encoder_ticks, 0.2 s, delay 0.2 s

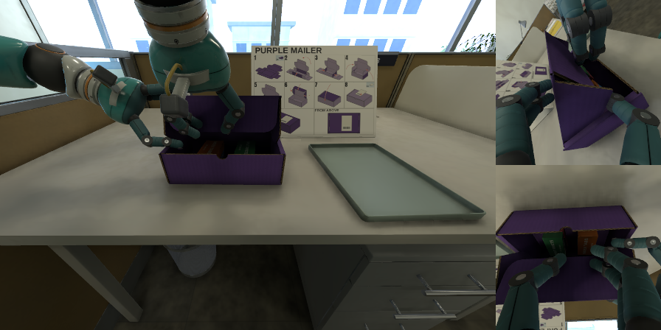R joints 104 26 -78 107 52 -94 14, 478 66 123, 53 0 -85, 1 100 1, 35, tips 0 -27 145, 12 26 146, -12 25 146. L joints 68 66 -56 84 144 -56 -48, 527 131 110, -2 -90 -43, -63 34 -70, 70, tips 0 43 145, 12 -45 146, -12 -45 147. Torso joints 419. Base. Head 0 32. Camera 190 -1 222, 85 0 -53, 0 -100 0
3236,2344,1162,3268,2644,977,2202,35,0,-27,145,12,26,146,-12,25,146,2819,2796,1414,3009,3689,1406,1498,70,0,43,145,12,-45,146,-12,-45,147,419,0,0,2048,2047,2413

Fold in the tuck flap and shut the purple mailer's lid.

3238,2327,1092,3278,2497,964,2259,38,0,-26,146,12,26,146,-12,30,147,2808,2791,1416,3002,3689,1404,1481,84,0,59,144,12,-41,147,-12,-44,147,418,0,0,2048,2047,2413
